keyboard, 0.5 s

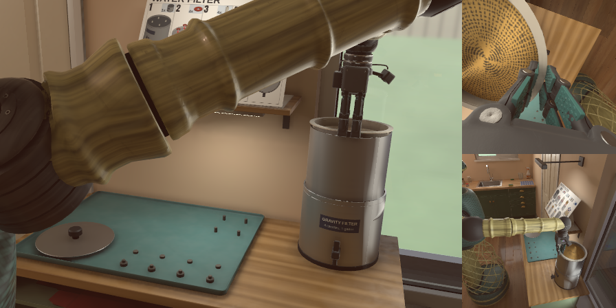R 286 266 1090, -1 100 1, -28 1 -96, 13. Base. Camera 631, 1 30 96, 100 -3 0

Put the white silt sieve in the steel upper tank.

> f11 s1 x13
